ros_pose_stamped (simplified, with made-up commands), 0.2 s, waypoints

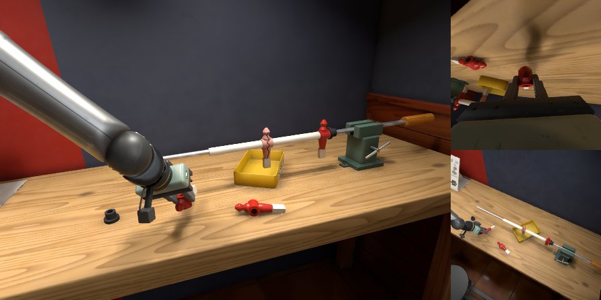R 468 -252 59, 51 -38 -77, 34 91 -23, 29. Base. Camera -100 -237 383, 92 -20 -35, -24 -97 -7
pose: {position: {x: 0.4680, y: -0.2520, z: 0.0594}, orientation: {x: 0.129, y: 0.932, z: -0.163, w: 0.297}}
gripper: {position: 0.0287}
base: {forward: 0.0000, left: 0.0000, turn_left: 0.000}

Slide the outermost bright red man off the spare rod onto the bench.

pose: {position: {x: 0.4602, y: -0.2690, z: 0.0393}, orientation: {x: 0.219, y: 0.911, z: -0.104, w: 0.335}}
gripper: {position: 0.0005}
base: {forward: 0.0000, left: -0.0001, turn_left: 0.000}
